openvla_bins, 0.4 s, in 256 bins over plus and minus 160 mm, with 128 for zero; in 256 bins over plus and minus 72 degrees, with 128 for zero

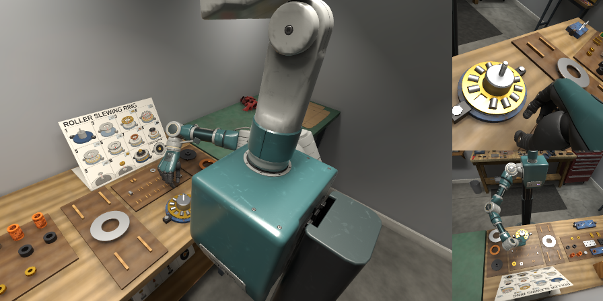R -215 138 989, 7 86 50, -34 50 -80, 10, tips 15 29 125, 15 65 125, 6 43 73, -10 42 63, -21 38 57. Base. Camera 757, 11 -82 -57

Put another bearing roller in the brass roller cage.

131 100 179 125 150 142 26 128 128 128 128 128 128 128 128 129 128 128 129 128 128 128 128 128 128
